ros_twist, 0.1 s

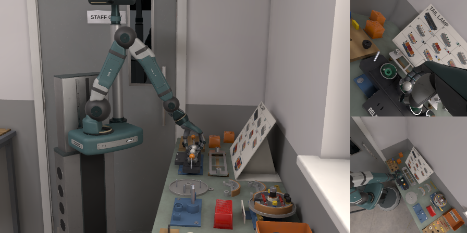R 299 362 57, -2 -4 -100, 57 82 -5, 34, tips 15 23 124, 24 72 125, 6 72 125. Base. Camera 1625 -811 627, -76 61 -23, 62 78 1

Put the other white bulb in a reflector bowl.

twist: {linear: {x: 0.001, y: 0.002, z: 0.075}, angular: {x: 0.00, y: 0.00, z: 0.00}}
gripper: {position: 0.033}
thumb: {thumb_x: -0.010, thumb_y: 0.007, thumb_z: -0.001}
index: {index_x: 0.000, index_y: -0.021, index_z: 0.000}
middle: {middle_x: 0.000, middle_y: 0.000, middle_z: 0.000}
cmd_vel: {linear: {x: 0.000, y: 0.000}, angular: {z: 0.00}}
